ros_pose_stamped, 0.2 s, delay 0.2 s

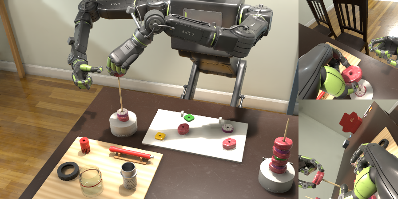R 511 -285 212, 18 98 13, 98 -17 -6, 34, tips 16 13 109, 15 81 110, 7 43 74, -10 40 66, -21 39 60. L 526 -180 266, -19 -32 -93, -86 50 1, 20, tips 15 -22 124, 16 -69 125, 7 -46 62, -10 -42 56, -22 -42 51. Base. Camera 1466 360 917, -74 -34 -59, -38 92 -5
right_pose: {position: {x: 0.5110, y: -0.2852, z: 0.2116}, orientation: {x: -0.519, y: -0.407, z: -0.563, w: 0.498}}
right_gripper: {position: 0.0338}
right_thumb: {thumb_x: 0.0157, thumb_y: 0.0133, thumb_z: 0.1090}
right_index: {index_x: 0.0154, index_y: 0.0806, index_z: 0.1103}
right_middle: {middle_x: 0.0067, middle_y: 0.0435, middle_z: 0.0743}
right_ring: {ring_x: -0.0095, ring_y: 0.0401, ring_z: 0.0657}
right_little: {little_x: -0.0215, little_y: 0.0387, little_z: 0.0596}
left_pose: {position: {x: 0.5255, y: -0.1802, z: 0.2658}, orientation: {x: 0.489, y: -0.851, z: 0.092, w: 0.166}}
left_gripper: {position: 0.0204}
left_thumb: {thumb_x: 0.0154, thumb_y: -0.0217, thumb_z: 0.1242}
left_index: {index_x: 0.0156, index_y: -0.0687, index_z: 0.1252}
left_middle: {middle_x: 0.0067, middle_y: -0.0456, middle_z: 0.0624}
left_ring: {ring_x: -0.0101, ring_y: -0.0422, ring_z: 0.0560}
left_little: {little_x: -0.0219, little_y: -0.0417, little_z: 0.0507}
base: {forward: 0.0000, left: 0.0000, turn_left: 0.000}

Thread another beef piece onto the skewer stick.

right_pose: {position: {x: 0.5112, y: -0.2853, z: 0.2114}, orientation: {x: -0.519, y: -0.407, z: -0.563, w: 0.498}}
right_gripper: {position: 0.0337}
right_thumb: {thumb_x: 0.0157, thumb_y: 0.0138, thumb_z: 0.1096}
right_index: {index_x: 0.0159, index_y: 0.0803, index_z: 0.1103}
right_middle: {middle_x: 0.0067, middle_y: 0.0435, middle_z: 0.0736}
right_ring: {ring_x: -0.0097, ring_y: 0.0403, ring_z: 0.0651}
right_little: {little_x: -0.0211, little_y: 0.0388, little_z: 0.0590}
left_pose: {position: {x: 0.5264, y: -0.1802, z: 0.2087}, orientation: {x: 0.490, y: -0.851, z: 0.092, w: 0.166}}
left_gripper: {position: 0.0049}
left_thumb: {thumb_x: 0.0162, thumb_y: -0.0358, thumb_z: 0.1213}
left_index: {index_x: 0.0172, index_y: -0.0553, index_z: 0.1220}
left_ring: {ring_x: -0.0105, ring_y: -0.0417, ring_z: 0.0566}
left_little: {little_x: -0.0215, little_y: -0.0417, little_z: 0.0506}
base: {forward: 0.0000, left: 0.0001, turn_left: 0.000}
